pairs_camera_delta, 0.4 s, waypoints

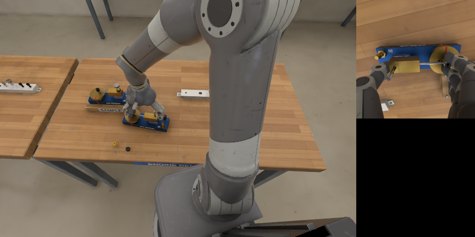R -141 -24 782, 0 54 84, -96 -25 16, 112, tips 0 -65 179, 30 70 180, 0 69 181, -30 92 178. Base. Camera 720, 0 -53 -85

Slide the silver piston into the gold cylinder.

position x=+1 y=+0 z=+0 rotation rx=+0.0 ry=+0.0 rz=+0.0 grip=-32 thumb thumb_x=+0 thumb_y=+17 thumb_z=-2 index index_x=+0 index_y=-17 index_z=+0 middle middle_x=+0 middle_y=-16 middle_z=+0 ring ring_x=+0 ring_y=+2 ring_z=-1 | base forward=+0 left=+0 turn_left=+0.0
